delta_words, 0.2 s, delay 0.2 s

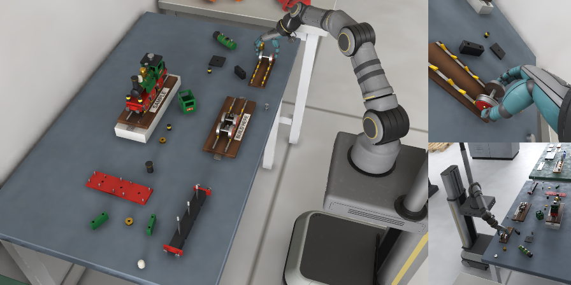R 196 1011 1395, 0 100 0, -95 0 32, 59, tips 13 3 104, 20 75 105, 5 75 105. Base. Camera 1061, -1 74 68, 100 1 0

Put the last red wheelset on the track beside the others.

R down 2 tipnear 1 close 26t500509500i500491500m500491500 B500500500
